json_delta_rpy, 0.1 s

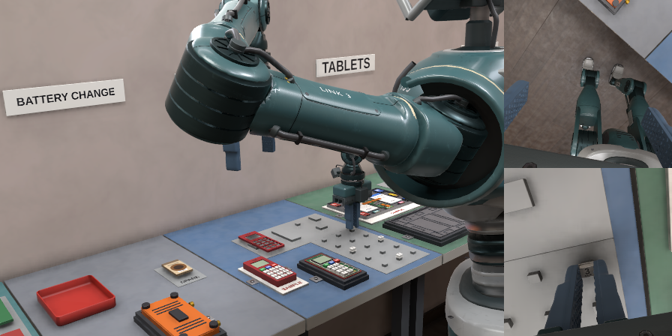R 369 -476 845, -1 1 -100, -44 -90 0, 13. L 327 202 1211, -1 0 -100, 0 -100 0, 110. Base. Camera -45 920 1401, 45 -86 -26, -89 -45 -4

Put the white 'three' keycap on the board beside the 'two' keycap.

{"right": {"position": {"x": 0.0, "y": 0.0, "z": 6.0}, "grip": 0.09}}
